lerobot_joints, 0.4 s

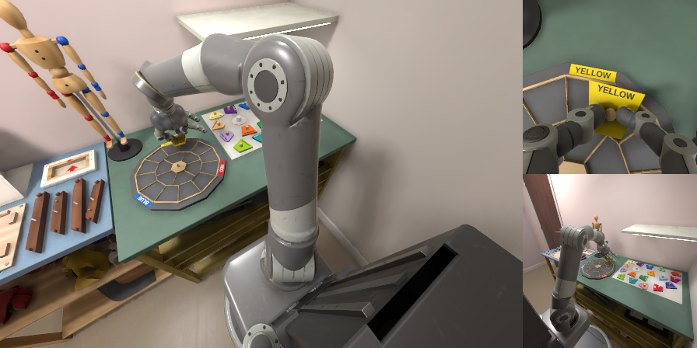R joints 30 18 52 100 -41 54 101, 664 122 88, 42 4 -91, 11 -99 0, 11, tips 0 -17 176, 30 110 168, 0 17 178, -30 110 167. Torso joints 515. Base. Camera 4 118 556, 52 -32 -79, -52 -85 0
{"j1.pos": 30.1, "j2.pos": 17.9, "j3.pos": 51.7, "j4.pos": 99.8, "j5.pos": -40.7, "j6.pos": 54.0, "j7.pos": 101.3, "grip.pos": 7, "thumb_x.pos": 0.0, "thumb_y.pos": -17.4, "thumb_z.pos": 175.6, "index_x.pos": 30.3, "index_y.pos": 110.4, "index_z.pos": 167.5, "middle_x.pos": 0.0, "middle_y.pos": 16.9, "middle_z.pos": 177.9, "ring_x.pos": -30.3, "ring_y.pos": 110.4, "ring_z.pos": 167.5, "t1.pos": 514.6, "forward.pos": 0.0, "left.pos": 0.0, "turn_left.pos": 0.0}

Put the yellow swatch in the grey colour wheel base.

{"j1.pos": 25.7, "j2.pos": 21.6, "j3.pos": 51.4, "j4.pos": 98.7, "j5.pos": -43.6, "j6.pos": 52.6, "j7.pos": 102.1, "grip.pos": 0, "thumb_x.pos": 0.0, "thumb_y.pos": -14.6, "thumb_z.pos": 174.7, "index_x.pos": 30.3, "index_y.pos": 110.4, "index_z.pos": 167.4, "middle_x.pos": 0.0, "middle_y.pos": 12.8, "middle_z.pos": 176.8, "ring_x.pos": -30.3, "ring_y.pos": 110.4, "ring_z.pos": 167.4, "t1.pos": 515.0, "forward.pos": 0.0, "left.pos": 0.0, "turn_left.pos": 0.0}
